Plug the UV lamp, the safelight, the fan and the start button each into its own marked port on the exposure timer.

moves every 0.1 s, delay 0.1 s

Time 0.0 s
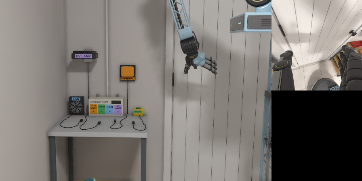C509 R601549766538555574592484464152t500408676i530590678m500590678r470590678e546399711

hold
Ri500503499r500503499
Ri500513494r500513494
Ri500520490r500520490
Ri500528483r500528483
Ri500522485r500522485
Ri500512491r500512491
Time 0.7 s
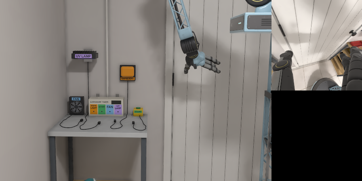C509 R601549766538555574592484464152t500407676i530619662m500590678r470619662e546399711

Ri500506495r500506495
Ri500503497r500503497
hold
Ri500502498r500502498 B504500500
Ri500504496r500504496 B514500500
Ri500504496r500504496 B527500500
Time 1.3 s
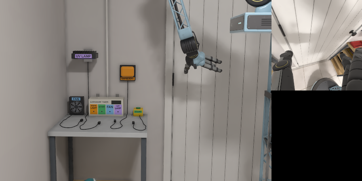C509 R600548766538555574592484464152t500407676i530622660m500590678r470622660e544399711

B540500500
B551500500
Ri500503497r500503497 B558500500
B563500501
Ri500503497r500503497 B564500501
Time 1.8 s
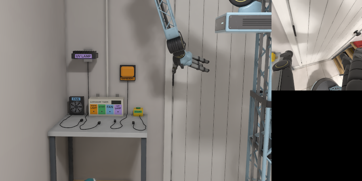C509 R576549769538555574592484464152t500407676i530621660m500590678r470621660e518399714

B562500501
B555500500
Ri500503497r500503497 B547500500
B536500500
B523500500
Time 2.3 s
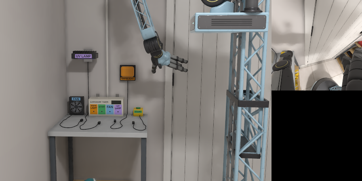C509 R548549772539555574592484464152t500407676i530621661m500590678r470621661e494399716

Ri500503497r500503497
hold
Ri500503497r500503497
Ri500503497r500503497
Ri500506494r500506494
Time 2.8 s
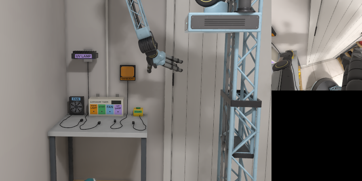C509 R544548772538555574592484464152t500407676i530618662m500590678r470618662e488399717

Ri500507494
hold
Ri500504497
Ri500503497
hold
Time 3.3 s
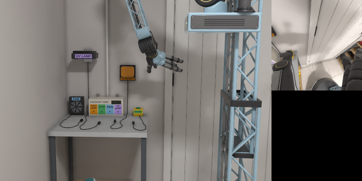C509 R543549772538555574592484464152t500407676i530623658m500590678r470619662e488399717

hold
R498501499t500504500m500496500
R494504497499499501500t500507500m500493500
R488509494498498501500t500510500m500491500
R482513492497496502500t500510499m500490499
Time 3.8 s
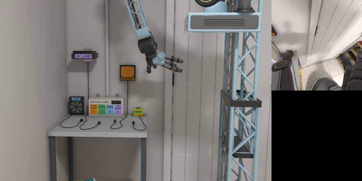C509 R542549772538555574592484465151t500411676i530625657m500586679r470619662e488399716

R474519489496495503500t500510499m500490499
R468524486495494504500t500508500m500490500
R465528484494493504500t500506500m500490500
R464529484494493505500t500506500m500489500
R465530485493493505500t500507500m500489500
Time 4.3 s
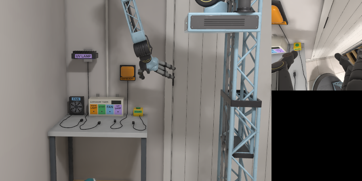C509 R528560766528562573596487474122t500425676i530625656m500570678r470619662e485404714

R466531486493493505500t500508500m500489500
R467532487494492505500t500508499m500489500
R468534488494492505500t500508499m500488500
R470536490494492505500t500508500m500488500
R472538491493493505500t500509500m500488500
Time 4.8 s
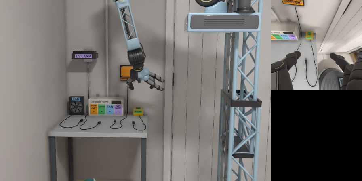C509 R510577758513572568599493488094t500435676i530625656m500553678r470619662e481414714

R476538494493493504500t500509500m500488500
R480537496494493504500t500510500m500488500
R486534499495494504500t500509500m500488500
R492529501496495504500t500510500m500488500
R497521503497496503500t500511500m500489500
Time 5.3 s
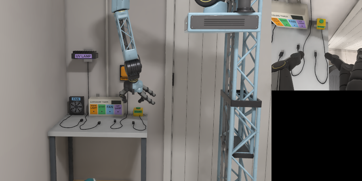C509 R497597755501579562600499500064t500447676i530625656m500535678r470619662e480429720

R499514503498498502500t500512500m500495500
R500508501498499501500t500512500m500495500
R500504500t500512500
Rt500512500m500497500
Rt500512500
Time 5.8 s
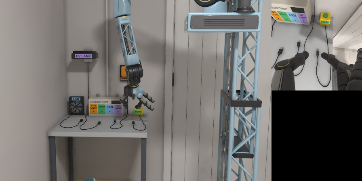C509 R496604756496581559600502504038t500463676i530625656m500524678r470619662e482435725

Rt500504499i500498502m500492498r500505496
Rt500512496i500493506m500478492r500502498
Rt500502500i500499500m500501500r500505495
Rt500503499i500501499m500501500r500504496
Rt500499502i500504497m500512504r500505496
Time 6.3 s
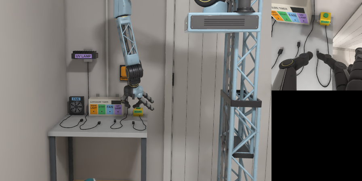C509 R496604756496581558600502504010t500476674i530621660m500510674r470619662e482435726

hold
Rr500505496
Rr500504496
Rr500502498
hold
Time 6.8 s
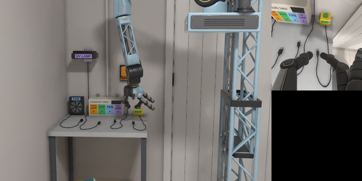C509 R496604756496581558600502504023t500475676i530625657m500522678r470623658e482435726

R501502501
R502505503499500500500
R503512506498501500500
R504521509496502500500
R505528509495502500500
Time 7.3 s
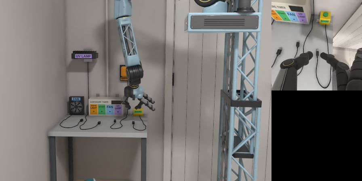C509 R497608758497582557600502503023t500475676i530625657m500522678r470624657e484438729

R504531507495503500500
R502530504495502500500e505523509
R501527502496501500500
R501523500498501500500
R500519500
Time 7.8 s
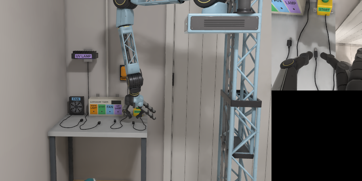C509 R498622760499586550600501499023t500475676i530625657m500522678r470624657e486448734

R500515500
R500510500
R500505500
hold
R500502499
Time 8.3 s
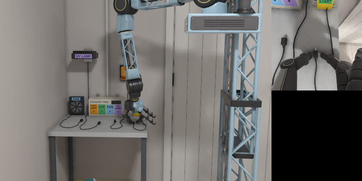C509 R498629761499586550600502498023t500476676i530625657m500522678r470624657e487455734

hold
hold
Rt500499500m500501500
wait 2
R501499498t500503500m500497500
R501497497t500504500m500496500
hold
R500499499t500504500m500496500
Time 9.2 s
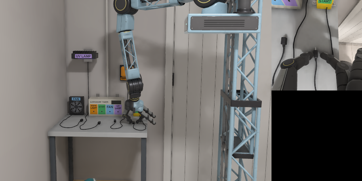C509 R499629760499587550600502498020t500477676i530625657m500520678r470624657e487455734

Rt500504500m500496500
R500501500t500504500m500496500
R500503500t500501500m500496500
R500504500t500510496i500498501m500484493r500497502
Rt500521490i500495504m500468483r500493506
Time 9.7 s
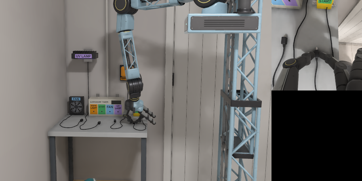C509 R498629760499587550600502499012t500481676i530625657m500516678r470624657e487455734

R500501500t500531483i500493506m500456471r500493506
R501496501t500530484i500492506m500457472r500492506
R501489505i500492506r500492506
R500483516i500492506r500492506
R500480527i500492505r500492505
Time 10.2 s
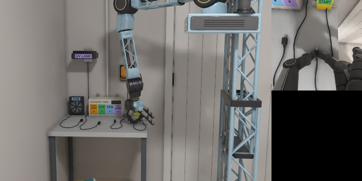C509 R499626761499586550600502499008t500483674i530614666m500514677r470613666e488451735

R501481540500501500500i500492505r500492505
R500484548500502500500i500492505r500492505
R496489552500503500500i500492505r500492505e511488513
R490492552i500492504e506494507
R479496547500502500500e496500495
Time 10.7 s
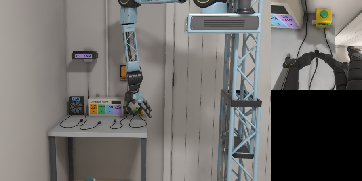C509 R498619781501586550600502496008t500483674i530603673m500514677r470602673e493444742

R469499540500503500500e486507483
R460501527i500496501e475513468
R455502516501502500500e468520456
R461503506
R472502501500501500500
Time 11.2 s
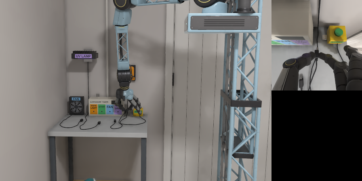C509 R482619800503587550600502492008t500483674i530595676m500514677r470599675e485449731

R481501501
R484502501
R483503501501500500500
R482503500
R477502500e481547431
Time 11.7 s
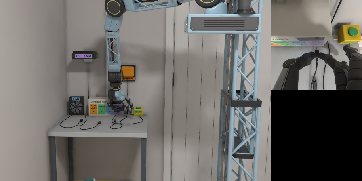C509 R469620801503587550600502490008t500483674i530594676m500514677r470599675e473462706

R470502500501500500500e488551435
R468503500e497547451
R467504501e502540468
R466505502e505535480
R468505501e506529489
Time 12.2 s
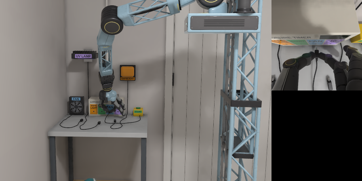C509 R455621801503587550599502490008t500483674i530594676m500514677r470599675e470481685

R474504502501500500500e506522496
R483503503e504514503
R491503504500500500500e504509504
R495500504e502504504
Re501501501
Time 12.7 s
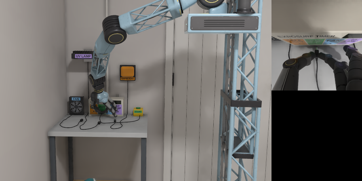C509 R443623802504586550599501490008t500483674i530594676m500514677r470599675e473492682

hold
hold
Ri500503499r500504497
Ri500514493r500515491
Ri500519490r500518488
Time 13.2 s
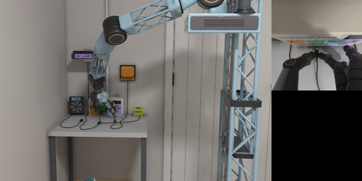C509 R442623802504586550599502490008t500483674i530596675m500514677r470601674e473493682

Ri500518489r500518488
Ri500517487r500512490
Ri500514489r500511491
hold
hold
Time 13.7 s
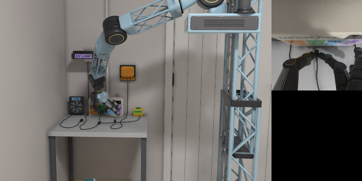C509 R442623802504586550599502490008t500483674i530621660m500514677r470623659e473493682

Ri500502498
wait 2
R500500501
R499498502
R499498504
R499498505
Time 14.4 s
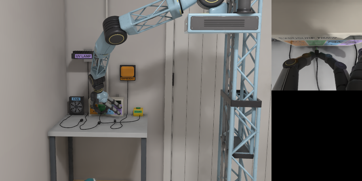C509 R442623803504586550599502490008t500483674i530626655m500514677r470627655e473493683

R500499505499499500500
R499499505
R499499505
R500500505500501500500
R501500506
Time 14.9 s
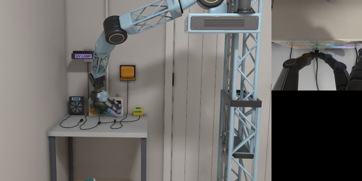C509 R442622805503587550600501491008t500483674i530626655m500514677r470627655e474492686

R501501507501501500500
R501501508
R501502509
R501502511500501500500
R502502512
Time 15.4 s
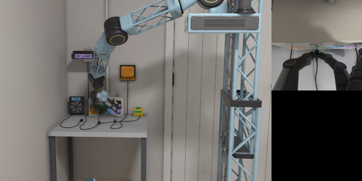C509 R441622806504587550599501490007t500484674i530626655m500515677r470627655e475494687

R502502513
R502503514
R502503512
hold
hold
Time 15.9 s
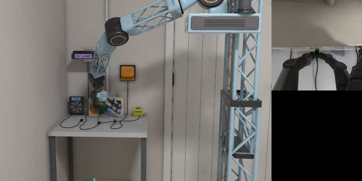C509 R441623808504587549599501489007t500485674i530626655m500515676r470627655e475494689

R502501505
R502500499
R501500498
R501500498
hold
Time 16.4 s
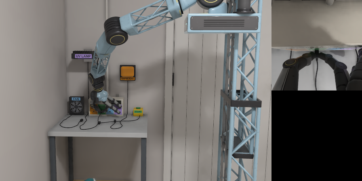C509 R442622808504587550599502489007t500484674i530626655m500515676r470627655e475493688

R501500498500500500500
R500500498
R500500498
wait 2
Rt500515494m500476489
R500500498t500499500m500499500
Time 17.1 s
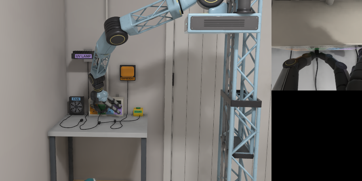C509 R442622807504587550599502489008t500484674i530626655m500515677r470627655e475493687

R501500499m500501500
hold
R500500499t500500499
Rt500500499m500500499
R500500499t500498499m500502499
Rt500498500
Rt500498500
Rm500502501
R500497499t500497501i500499501m500502501r500499501
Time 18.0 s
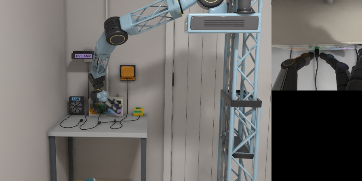C509 R442622807504587550599502489016t500480674i530626655m500519676r470627655e474493687

R500493497m500502501
R502487490t500497502m500502501r500498501
R507482482i500499501r500499501
R513480472499499500500t500498501e485464477
R520483463498497500500e485454479
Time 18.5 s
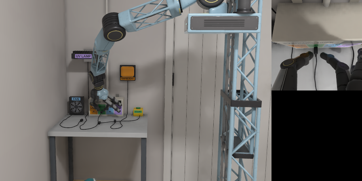C509 R443618803504587550599502489022t500476676i530625656m500521678r470625657e471487683

R524489460498496500500m500501500r500499501
R523495463498497500500
R523500468498498500500
R519502474498498500500
R517503481498498499500
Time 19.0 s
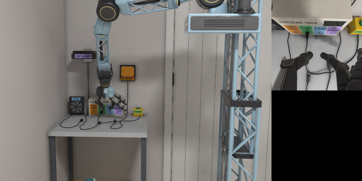C509 R454613784500588548600502495023t500476676i530625657m500522678r470625657e466461682

R514503485
R512504485498499500500e513478539
R511503484e511485530
R515505483498498500500e511490528
R518508480498497500500
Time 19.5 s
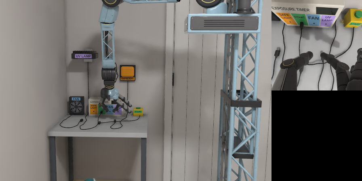C509 R461615774500589546600502498024t500476676i530625657m500523678r470625657e472445705

R517509481
R512507486499499500500
R506504492
R503502496
hold
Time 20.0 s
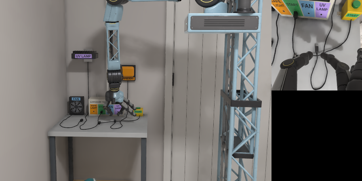C509 R468618767498589545600502501024t500476676i530625657m500523678r470625657e476443715

hold
R500500500
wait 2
R500503503501500500500
R500506507502500500500
R501513510503500500500
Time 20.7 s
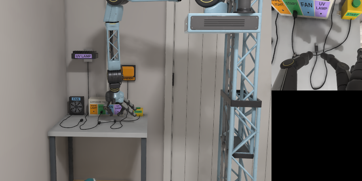C509 R468619767498589545600501501024t500476676i530625657m500523678r470625657e476445715

R500517511504500501500
R501519507504500500500
R500516503
R500513500501500500500
R500509501
